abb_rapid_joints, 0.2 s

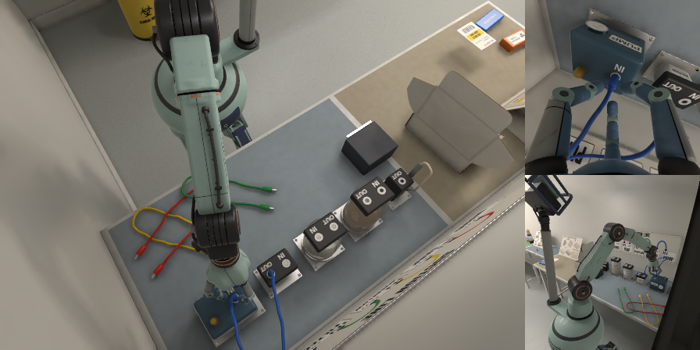R joints 24 28 90 4 32 -105, 558 -262 155, 32 -17 -93, 21 97 -11, 29, tips 0 -23 147, 19 11 146, -20 12 146. Torso joints 243. Base. Camera 670 -241 991, -35 22 -91, 56 83 -2
MoveAbsJ [24.2,28.1,90.0,3.7,32.0,-105.1], vmax, fine, tool0;
g_MoveTo 29.4;
Set_thumb [0.0,-23.0,146.9];
Set_index [18.9,11.0,146.4];
Set_middle [-20.1,11.6,146.2];
Set_torso [243.3];
Set_base [0.0,0.0,0.0];

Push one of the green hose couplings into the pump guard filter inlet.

MoveAbsJ [24.1,24.2,93.3,5.0,32.8,-101.7], vmax, fine, tool0;
g_MoveTo 30.2;
Set_thumb [0.0,-23.3,146.9];
Set_index [19.5,11.2,146.5];
Set_middle [-20.9,11.8,146.4];
Set_base [-0.2,-0.1,0.0];
